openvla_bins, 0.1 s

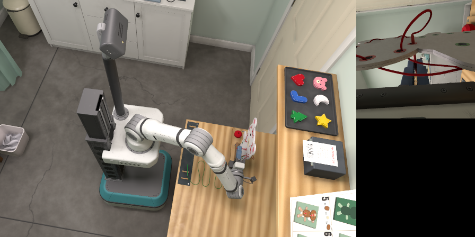R 316 158 1510, 19 -87 46, -8 46 89, 5. Base. Camera 1615, 7 -46 -89

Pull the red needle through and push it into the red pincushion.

120 127 128 129 127 127 14 128 128 128
